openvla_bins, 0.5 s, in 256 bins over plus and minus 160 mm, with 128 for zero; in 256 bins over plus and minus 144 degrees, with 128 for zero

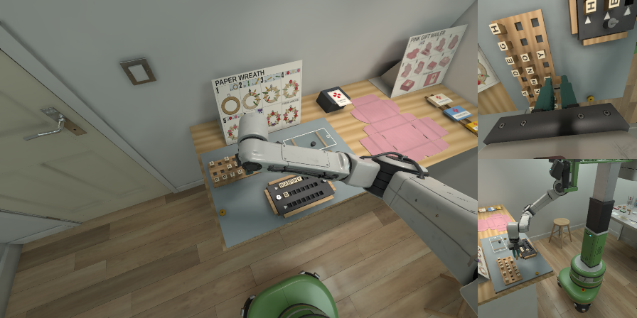R 35 38 599, 0 48 88, 34 82 -45, 17. Base. Head -20 61. Camera 671, 0 -49 -87

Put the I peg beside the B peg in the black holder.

216 158 112 128 128 128 28 128 128 128 128 128
